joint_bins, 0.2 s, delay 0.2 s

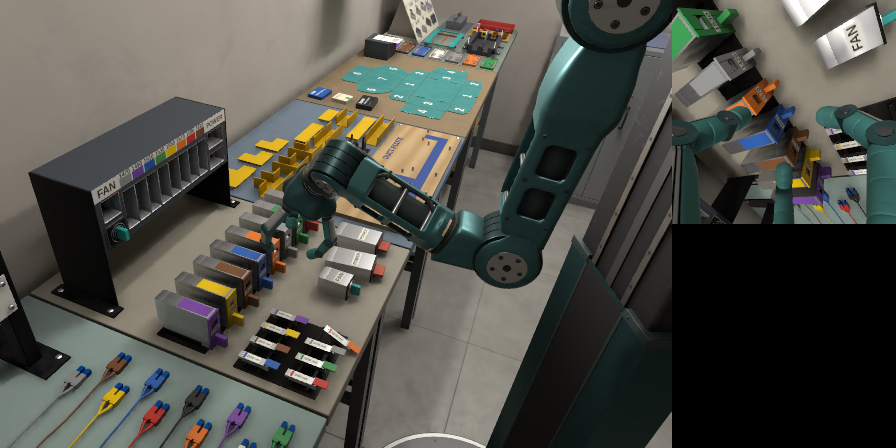R joints 18 -2 117 -40 -81 -112, 404 -186 122, 27 -15 -95, -5 98 -17, 70, tips 0 -43 152, 37 21 152, -38 22 153. Torso joints 811. Base. Camera 395 551 684, -8 -81 -58, -100 4 7

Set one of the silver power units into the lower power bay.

160 112 135 151 149 98 121 128 128 128 128 128 128 128 128 128 128 128 128 128
